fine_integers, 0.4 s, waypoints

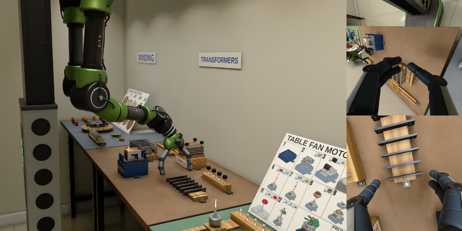R 394 -172 875, -1 -25 -97, -99 10 -2, 104, tips 0 -61 145, 12 61 147, -12 60 146. L 245 401 991, 0 -64 -77, 0 77 -64, 13, tips 0 16 145, 12 -14 146, -12 -14 146. Base. Camera -216 -1375 1340, 43 88 -17, 90 -44 2
39399,-17158,87536,19737,-21957,2785,10448,0,-6115,14534,1151,6072,14681,-1152,6013,14644,24456,40124,99123,-28,29497,-10751,1254,0,1558,14502,1151,-1397,14627,-1152,-1416,14647,0,0,0

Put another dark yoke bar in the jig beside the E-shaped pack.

39390,-17162,84897,19726,-21941,2874,10442,0,-6121,14528,1152,6088,14611,-1152,6021,14636,24395,40163,99169,-9,29535,-10738,1285,0,1493,14508,1152,-1346,14635,-1151,-1451,14659,-3,2,0
